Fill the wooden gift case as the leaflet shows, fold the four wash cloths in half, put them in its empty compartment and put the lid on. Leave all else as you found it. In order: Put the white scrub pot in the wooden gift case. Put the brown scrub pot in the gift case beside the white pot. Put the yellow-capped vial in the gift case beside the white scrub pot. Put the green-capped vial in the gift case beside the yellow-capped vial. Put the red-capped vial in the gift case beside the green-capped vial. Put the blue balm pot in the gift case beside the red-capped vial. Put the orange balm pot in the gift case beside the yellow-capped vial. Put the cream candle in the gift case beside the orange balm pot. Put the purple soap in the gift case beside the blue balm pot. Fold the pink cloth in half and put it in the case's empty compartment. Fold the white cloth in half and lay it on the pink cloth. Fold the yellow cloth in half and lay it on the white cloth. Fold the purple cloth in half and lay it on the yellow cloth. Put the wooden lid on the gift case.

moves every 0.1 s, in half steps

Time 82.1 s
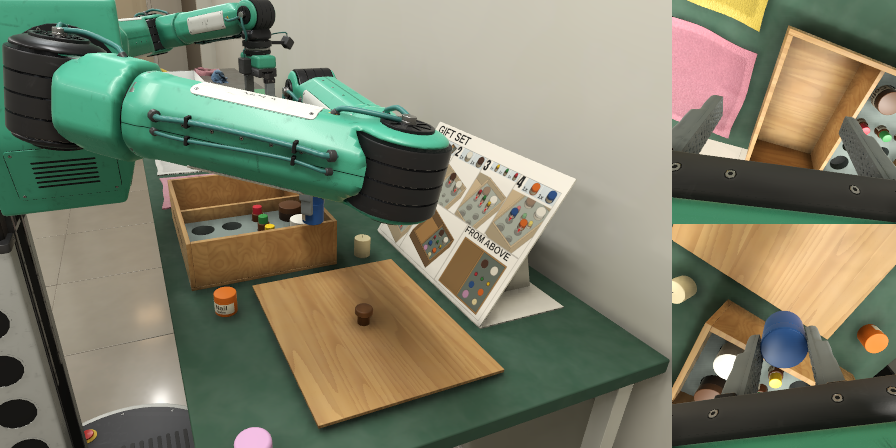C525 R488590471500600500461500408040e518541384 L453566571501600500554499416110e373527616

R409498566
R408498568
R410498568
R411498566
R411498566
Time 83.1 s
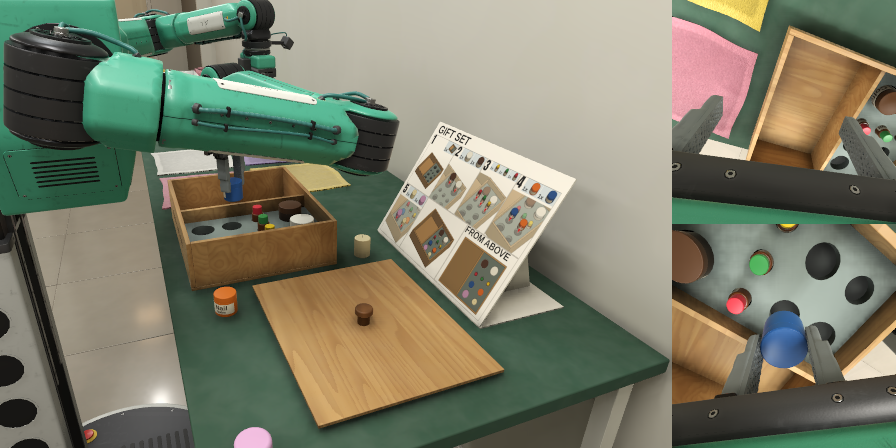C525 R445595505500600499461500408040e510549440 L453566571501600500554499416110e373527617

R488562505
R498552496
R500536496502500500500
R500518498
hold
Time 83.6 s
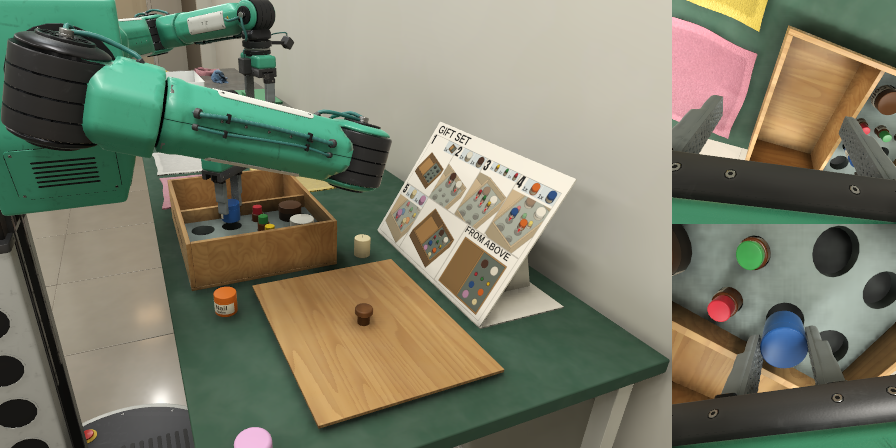C525 R444607506500600500461500408040e508555440 L453566571501600500554499416110e373527616

hold
R500498496
hold
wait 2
R500498496
hold
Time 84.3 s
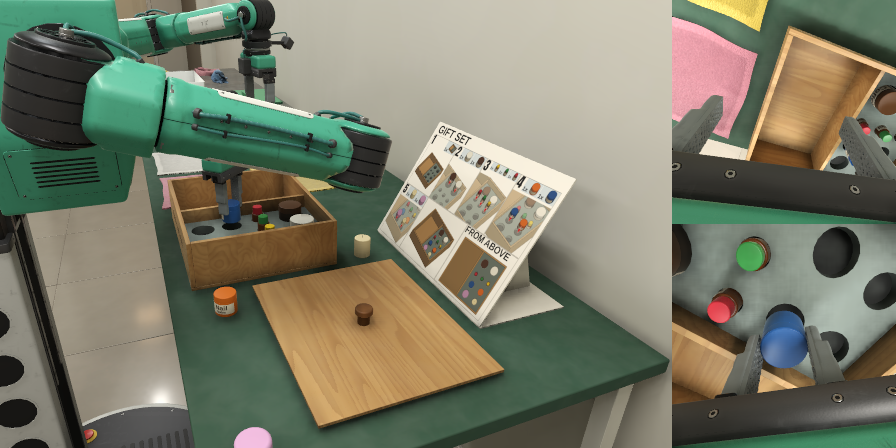C525 R444607506500600500461500408040e508555439 L453566571501600500554499416110e373527616

hold
hold
R498502496
R498506496
R498508496
R498510496
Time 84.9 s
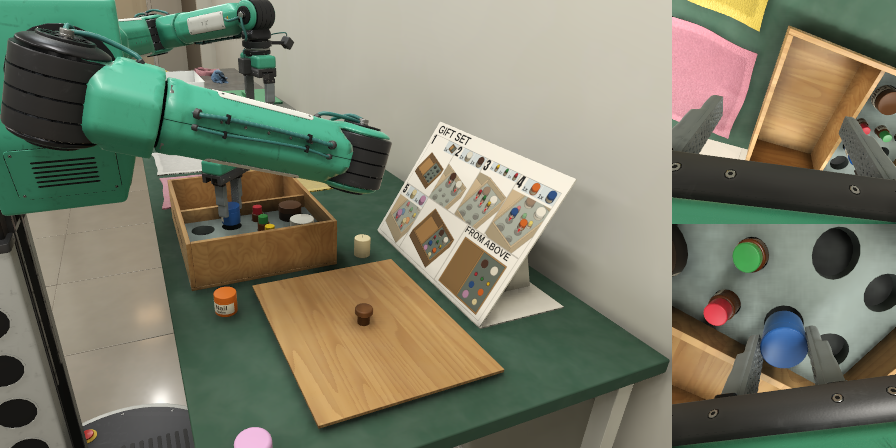C525 R444609506500600500461500408040e508556439 L453566571501600500554499416110e373527616

R498510496
R498510498
R500510498
R500510498
R498510496
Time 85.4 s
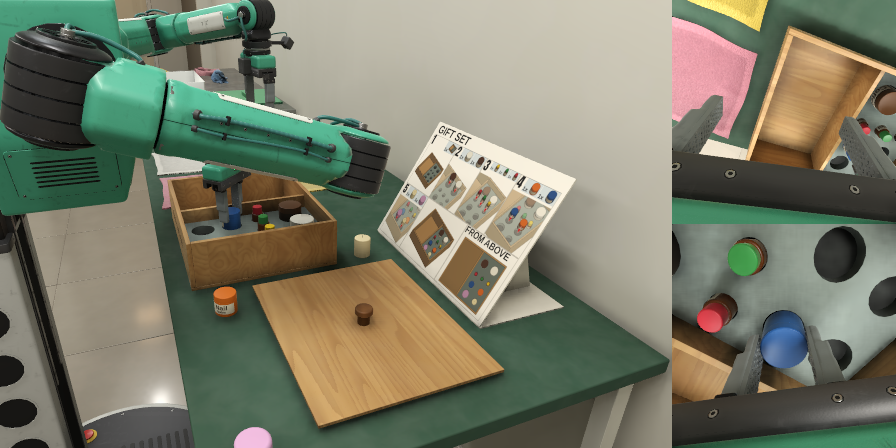C525 R444612506500600500461500408040e508557439 L453566571501600500554499416110e373527616

R498510496
R500510498
R500510498
R498510498
R498508498
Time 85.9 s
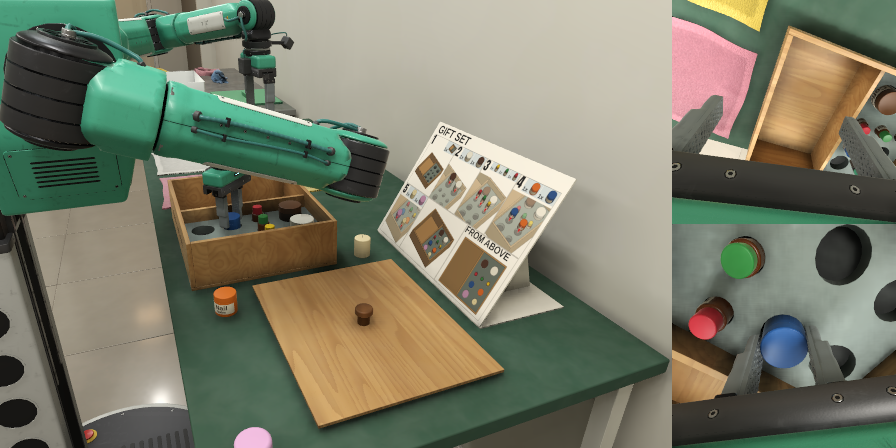C525 R444615506500600500461500408040e507559438 L453566571501600500554499416110e373527616

R500504498
R500502498
hold
hold
R500502496500500500511
hold
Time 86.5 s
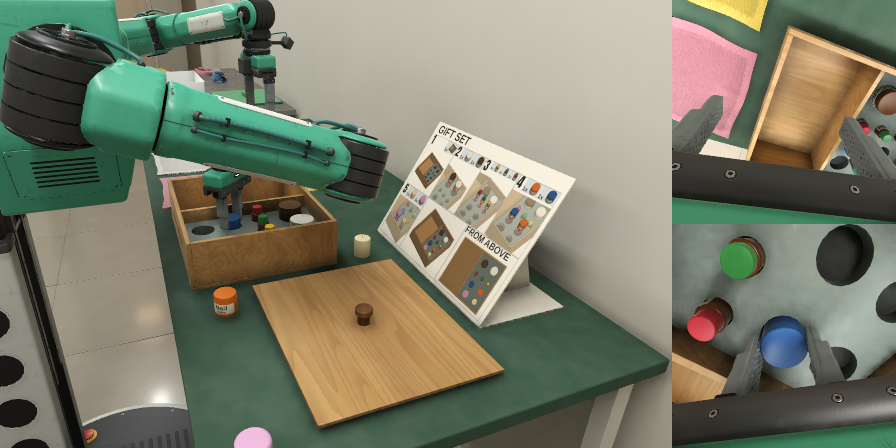C525 R444616506500600500461500408040e507559438 L453566571501600500554499416110e373527616

hold
R498498498
hold
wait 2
R500480498
R500460498
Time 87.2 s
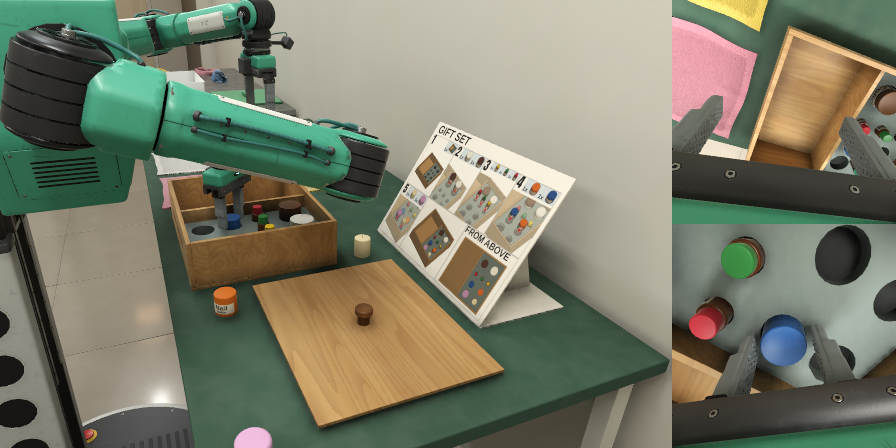C525 R444613506500600500461500408051e507559438 L453566571501600500554499416110e373527616

R500438496
R501426490500500500504
R507428467
R517444440500500500505
R521468422
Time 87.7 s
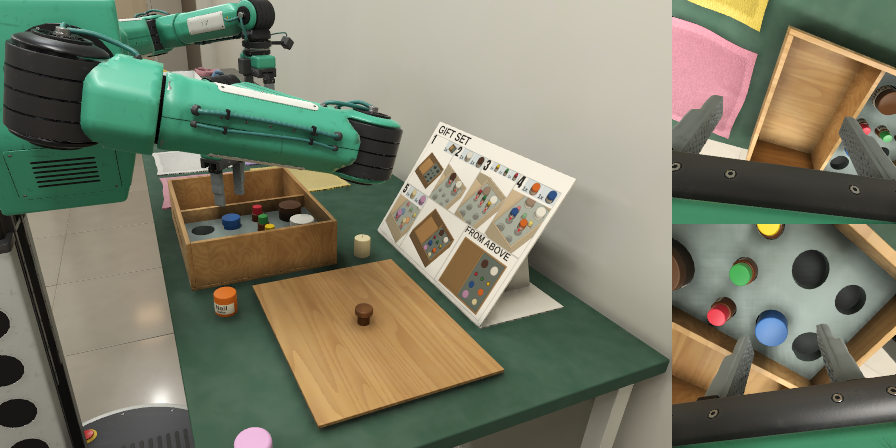C525 R446598498500600501461501408060e511550435 L453566571501600499554499416110e373527617

R523488416500500500503
R519498422
R517500436
R512500453
R509500465
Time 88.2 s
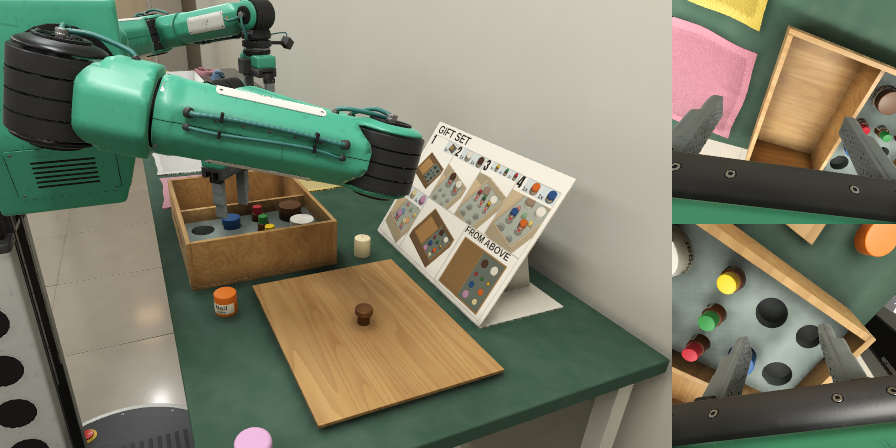C525 R451597481500600501461501408063e516549418 L453566571501600500554499416110e373527616

R502500480
R501500490500500500503
hold
R498498498
hold
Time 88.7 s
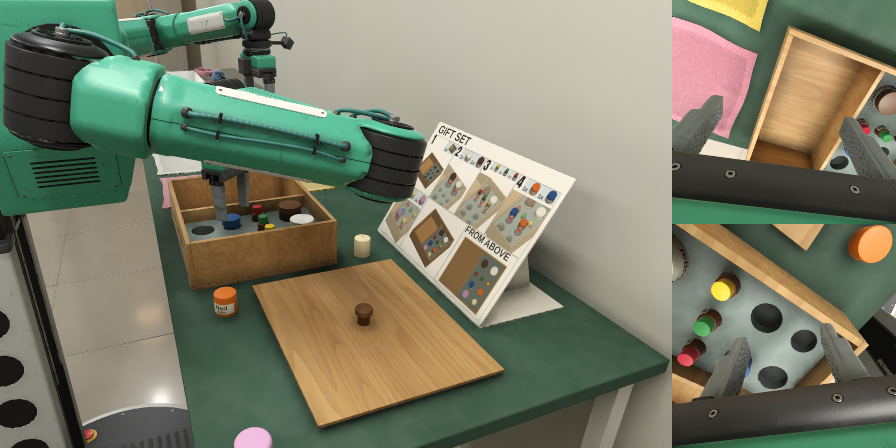C525 R451597480500600501461501408066e517549415 L453566571501600500554499416110e373527617

hold
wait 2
R502498496
B499501500
R503500494 B499503500
R503500494 B499504500
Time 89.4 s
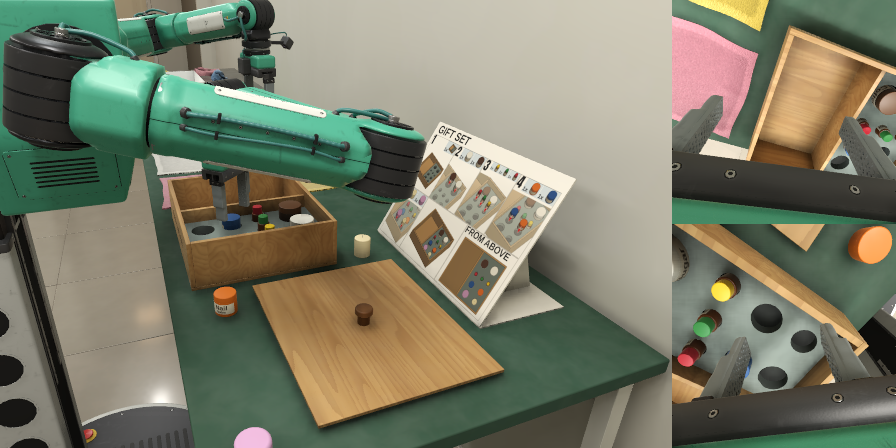C525 R452597479500600501461501408066e517549415 L452566572501600500554499416110e373527617

R503498492 B499504500
R505498492 B498504500
R509498487 B497505500
R509500487 B497506500
R509500487 B497507500
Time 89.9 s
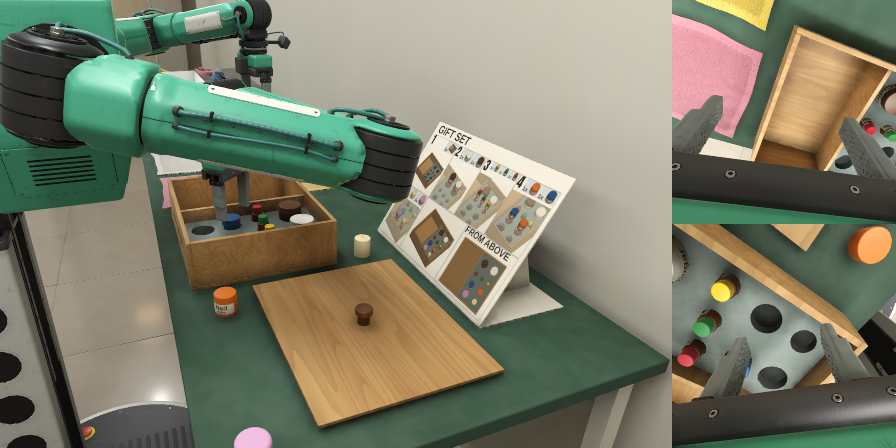C525 R451597479500600501461501408066e515548413 L450566574501600500554499416110e371527619

R511500487 B497507500
R513498487 B497508500
R513498485 B496509500
R515498483 B496510500
R515498483 B495510500
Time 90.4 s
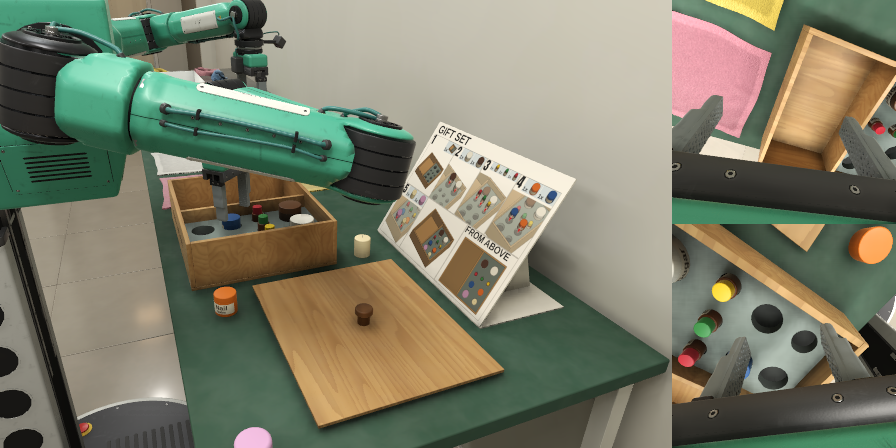C525 R452597480500600501461501408066e512547410 L447566577501600500554499416110e367527622

R514498481 B495510500
R516500481 B495511500
R518500478 B495512500
R520500480 B495513500
R518498478 B495513500
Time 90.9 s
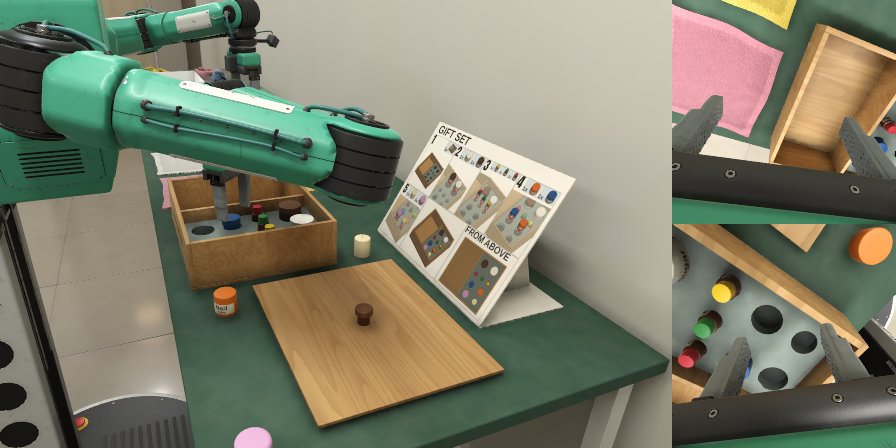C525 R452597480500600501461501408066e508546406 L442566582501600500554499416110e363527627

R518498478 B494513500
R520498476 B494514500
R522498474 B494514500
R522498476 B494515500
R524500476 B493515500
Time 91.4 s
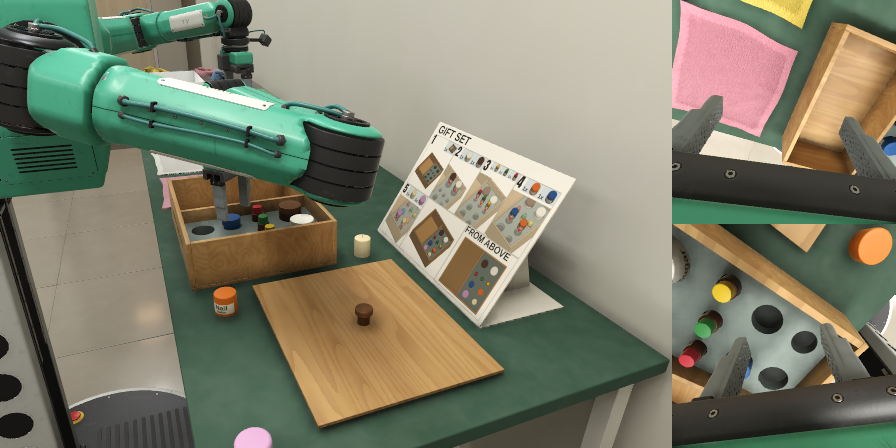C525 R452597480500600501461501408066e502544402 L436566587501600500554499416110e357527632

R522500474 B493516500
R522498474 B493516500
R524498474 B493516500
R526500474 B493516500
R526500474 B493516500
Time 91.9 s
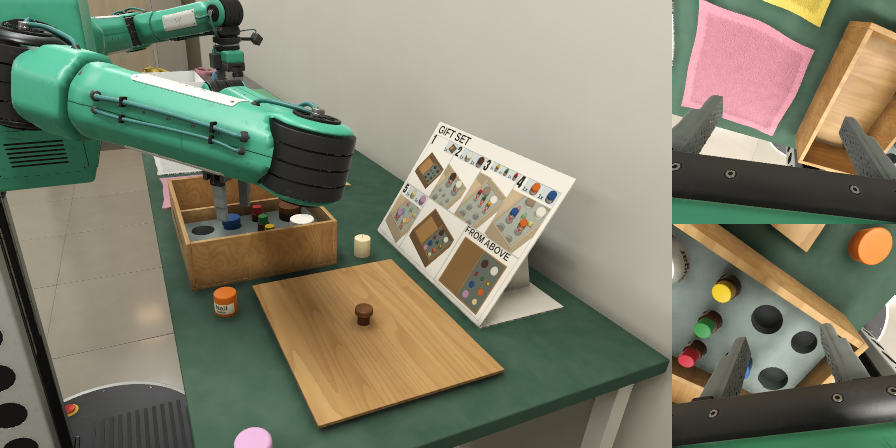C525 R451597479500600501461501408066e493543397 L430566593501600500554499416110e350527638

R524498474 B493516500
R524498474 B493516500
R526500472 B493517500
R526500472 B493517500
R526498474 B493517500
